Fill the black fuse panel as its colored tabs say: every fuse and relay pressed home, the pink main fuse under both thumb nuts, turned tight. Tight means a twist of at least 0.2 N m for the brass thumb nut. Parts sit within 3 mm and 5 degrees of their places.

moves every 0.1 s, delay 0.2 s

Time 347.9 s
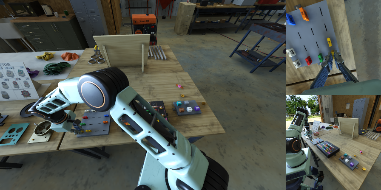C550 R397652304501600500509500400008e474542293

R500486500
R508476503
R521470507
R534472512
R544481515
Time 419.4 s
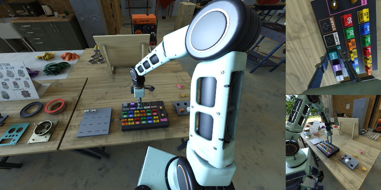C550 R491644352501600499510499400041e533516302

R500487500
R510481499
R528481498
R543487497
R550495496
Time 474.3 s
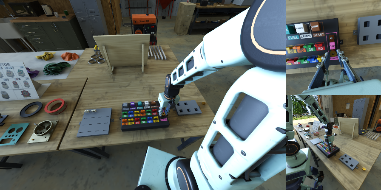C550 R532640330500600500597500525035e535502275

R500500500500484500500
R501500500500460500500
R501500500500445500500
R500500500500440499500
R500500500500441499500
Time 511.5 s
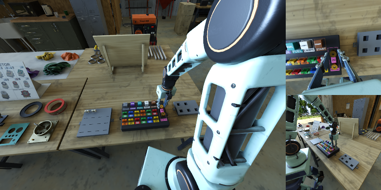C550 R531640345500600500597500526034e531506285

R500500500500468500500
R500500500500448500500
R500499500500442500500
R500499500500441500500
R500499500500441500500
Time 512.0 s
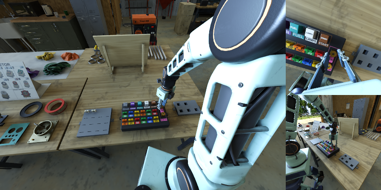C550 R530640344500600500569500572034e533506285

R500500500501441500500
R500500500501441500500
R500500500500441499500
R500500500500441499500
R500500500500441500500
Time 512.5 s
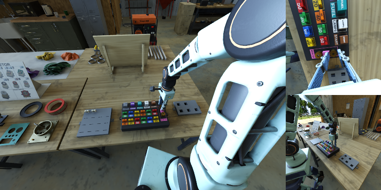C550 R531640344500600500465499594034e538506285

R500500500500441500500
R500500500500440500500
R500500500500441499500
R500500500500440499500e516502502
R500500500500441500500
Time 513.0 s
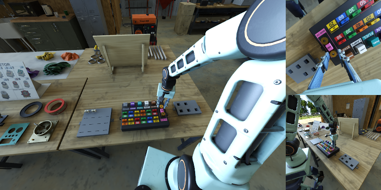C550 R531640344500600500400500509034e544506286

R501500501500442500500
R500500500500442500500
R499500500500440500500
R500500500500440500500
R500500500501442499500
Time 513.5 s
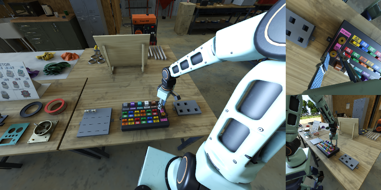C550 R531640344500600500449500414034e552508287

R500500500501441499500
R500500500500441500500
R500500500500441500500
R500500500500441500500e525511504
R500500500500442499500
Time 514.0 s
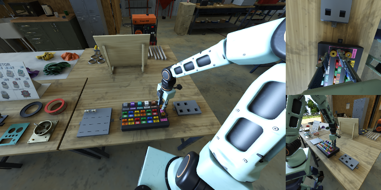C550 R531640345500600500555500417034e562511288

R501500500500441500500
R500500500500441500500
R500500500501450500500
R500500500501473500500
R500500500500493500500
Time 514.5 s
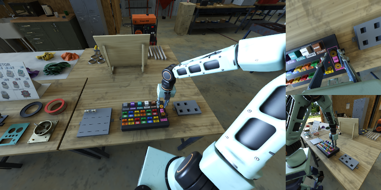C550 R531640344500600500600500502034e575518290

hold
hold
R500500500500500500466
hold
hold
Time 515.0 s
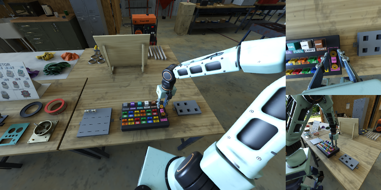C550 R531640345500600500597500526035e578520291

hold
hold
hold
R500500500500509500500
R500501500500531500500
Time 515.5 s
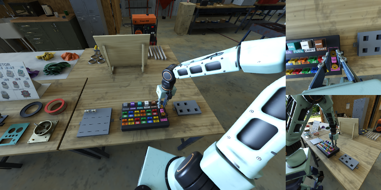C550 R531640345500600500597500526024e578520291

R500501500500550500500
R500501500500556501500
R500501500499556501500
R500501500499557501500
R500501500500557500500e480492497
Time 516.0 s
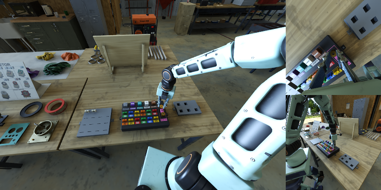C550 R531640345500600500588500453024e570515289

R500501500500557500500
R500501500500557500500
R500501500500558500500
R500501500499557500500
R500501500499557501500
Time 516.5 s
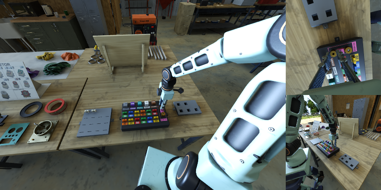C550 R531640345500600500501500400024e559510287

R500501500500557501500
R500501500500557500500
R500501500499557500500
R500501500499557501500
R500501500500558501500
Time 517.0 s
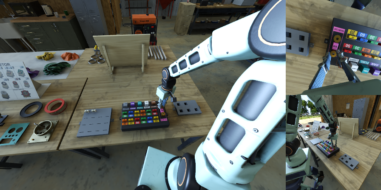C550 R531640345500600501412500452024e549507286

R500501500500558501500
R500501500500557501500
R500501500500557501500
R500501500500557501500
R501501500500557501500
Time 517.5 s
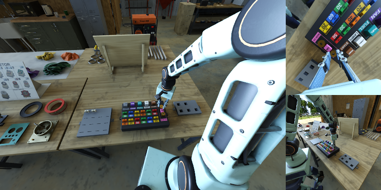C550 R531640345500600500411500546024e542506286

R501501500500558501500e494499500
R501501500500557500500
R501501500500554500500
R501501500500546500500
R501501500500536500500
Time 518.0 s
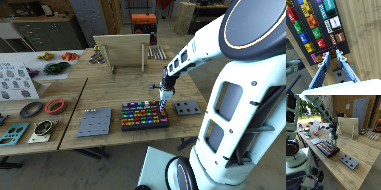C550 R530640345500600500510500600024e537506286

R501501500500525500500
R501501500500517500500
R501501500500512500500
R501501500500508500500
hold
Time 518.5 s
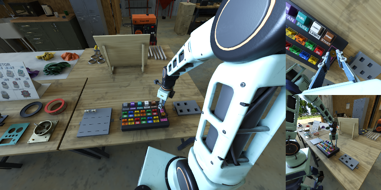C550 R531640345500600500559500581024e534506285

hold
R501501500500501500512
hold
hold
hold
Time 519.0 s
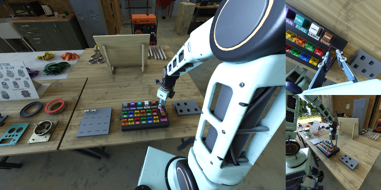C550 R531640345500600500563500578026e533506285

R499499500
R499493500
R500483500500500500540
R500468499500500500540
R501455500500500500540
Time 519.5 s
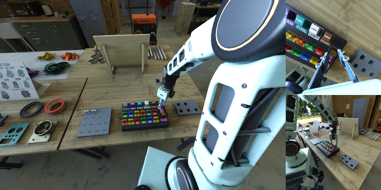C550 R531639345500600500563500578036e533506284

R505448500500500500540
R509448501500500500537
R512455501
R514463501
R513474501
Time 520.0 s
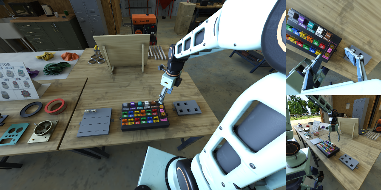C550 R533613345500600501563500578098e535500269

R510484501
R506493501
hold
hold
hold
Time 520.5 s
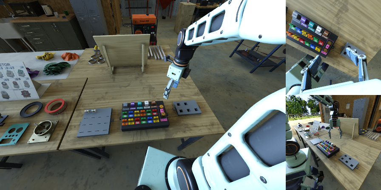C550 R538603345500600500563500578100e537499264

hold
hold
hold
hold
hold
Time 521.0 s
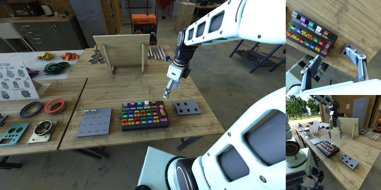C550 R538603345500600500563500578100e537499264

hold
hold
hold
hold
hold
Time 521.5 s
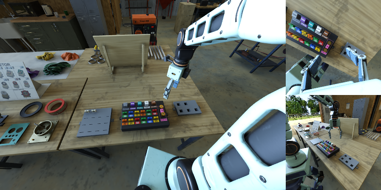C550 R538603345500600500563500578100e537499264

done
